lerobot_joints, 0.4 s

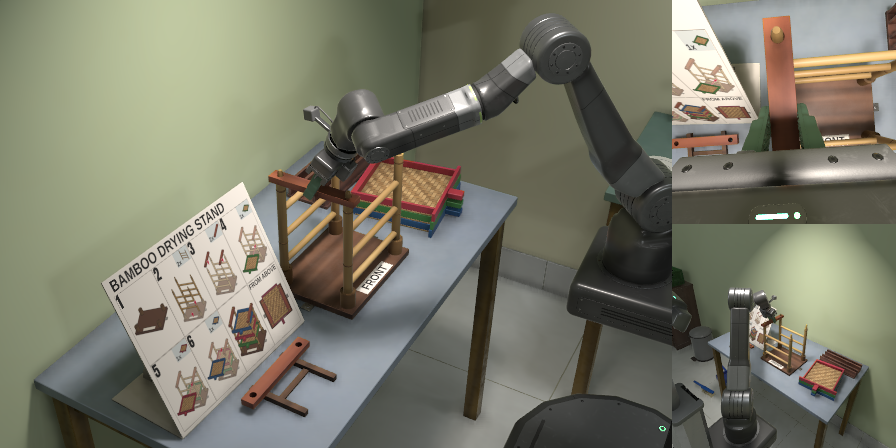R joints -39 44 63 -23 54 52, 669 331 290, 47 -2 -88, -3 -100 0, 27. Torso joints 491. Base. Camera -87 1632 1253, 39 -72 -57, -88 -47 -1
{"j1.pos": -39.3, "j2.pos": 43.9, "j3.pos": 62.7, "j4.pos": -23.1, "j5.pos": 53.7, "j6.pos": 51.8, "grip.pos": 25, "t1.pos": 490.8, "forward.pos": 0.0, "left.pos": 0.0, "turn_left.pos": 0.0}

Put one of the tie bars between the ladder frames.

{"j1.pos": -39.3, "j2.pos": 43.9, "j3.pos": 62.7, "j4.pos": -23.0, "j5.pos": 53.7, "j6.pos": 51.7, "grip.pos": 44, "t1.pos": 491.2, "forward.pos": 0.0, "left.pos": 0.0, "turn_left.pos": 0.0}
